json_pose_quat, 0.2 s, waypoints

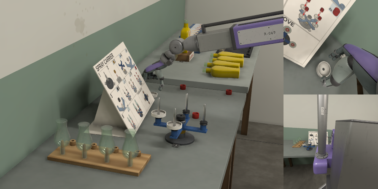R 750 -23 45, 0 0 -100, 100 0 0, 63, tips 15 9 122, 24 87 123, 7 87 123, -8 31 78, -18 32 70. Base. Camera 207 1932 720, 27 -90 -33, -96 -30 2
{"arm": {"position": [0.750, -0.023, 0.045], "rotation": [0.002, 0.707, 0.707, -0.001], "gripper": 0.063, "thumb": [0.015, 0.009, 0.122], "index": [0.024, 0.087, 0.123], "middle": [0.007, 0.087, 0.123], "ring": [-0.008, 0.031, 0.078], "little": [-0.018, 0.032, 0.070]}, "base": [0.000, 0.000, 0.000]}

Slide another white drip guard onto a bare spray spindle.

{"arm": {"position": [0.750, -0.023, 0.022], "gripper": 0.061, "thumb": [0.015, 0.011, 0.122], "middle": [0.007, 0.085, 0.123], "little": [-0.018, 0.033, 0.070]}}
